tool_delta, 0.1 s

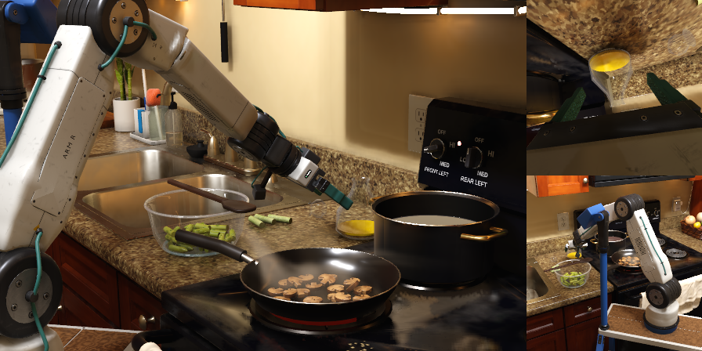R 130 475 1733, 70 64 31, -40 -1 92, 110. Camera 559, -1 24 97, 100 2 0

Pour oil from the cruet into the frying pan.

R501492499499494498500
